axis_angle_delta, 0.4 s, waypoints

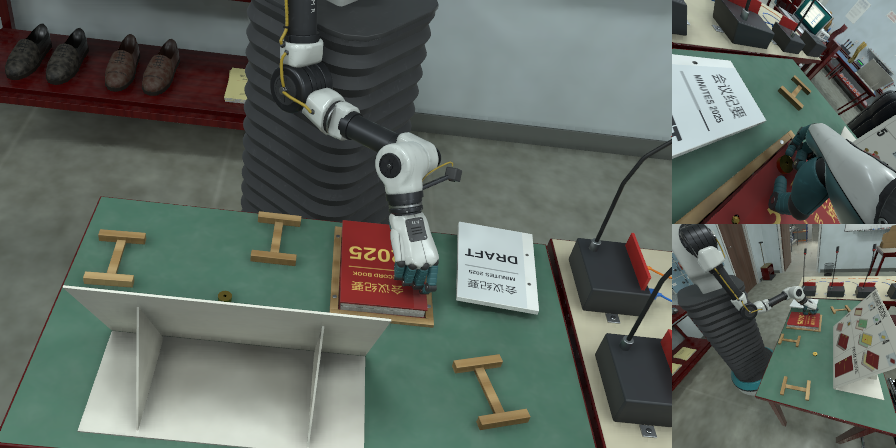R 481 -332 24, -1 0 -100, 89 -46 -1, 17, tips 17 25 106, 17 69 107, 6 43 74, -10 40 66, -21 39 60. Base. Camera 942 -1206 991, -45 60 -66, 74 67 11

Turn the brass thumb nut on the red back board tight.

position: 0.3 0.0 0.1; rotation: 0.01 0.00 1.00 47.0; gripper: 1.7; thumb: 0.0 0.0 0.1; index: 0.0 0.0 0.1; middle: 0.0 0.0 -0.1; ring: 0.0 0.0 0.0; little: 0.1 0.0 -0.1
base: 0.0 0.0 0.0
